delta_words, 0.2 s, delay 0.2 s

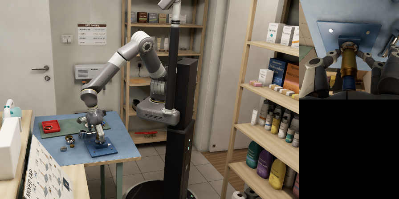R -253 758 1487, 18 98 10, -42 -2 91, 47, tips 0 -37 176, 30 116 164, 0 33 178, -30 116 164. Base. Camera 834, 2 33 94, 100 -5 0

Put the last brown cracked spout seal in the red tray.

R up 6 tipaway 0 close 14t500504499i500489507m500494499r500489508 B500500500
